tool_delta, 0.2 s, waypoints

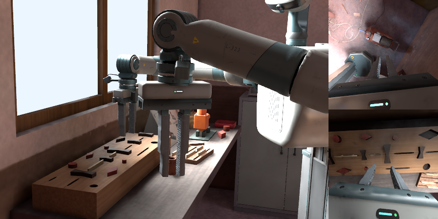R -134 349 1523, 0 100 0, 48 0 88, 54. L 21 241 745, 0 100 0, -97 0 -25, 21. Base. Camera 528, 0 17 99, 100 -2 0

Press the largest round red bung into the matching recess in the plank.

R500500500500499499500 L500499500500500500500 B501438378
